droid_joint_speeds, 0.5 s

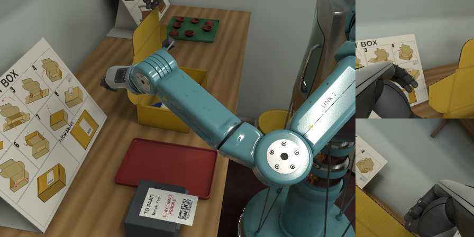R joints 89 14 -66 95 32 -98 68, 592 -35 325, 26 -2 -97, 96 -6 26, 0, tips 14 39 124, 21 48 125, 4 49 125. L joints 48 46 -31 97 69 -58 39, 580 207 204, 2 -62 -78, -100 2 -4, 66, tips 15 -6 124, 21 -87 125, 4 -87 125. Torso joints 315. Base. Camera 311 893 700, 16 -76 -64, -98 -21 0

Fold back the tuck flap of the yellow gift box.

[0.00, 0.00, 0.00, 0.00, 0.00, 0.00, 0.00, 1.00, 0.000, 0.000, 0.000, 0.000, 0.000, 0.000, 0.000, 0.000, 0.000, 0.00, -0.08, 0.05, -0.01, -0.26, 0.04, 0.49, 0.31, 0.000, 0.000, 0.000, 0.000, 0.000, 0.000, 0.000, 0.000, 0.000, 0.000, 0.000, 0.000, 0.000]
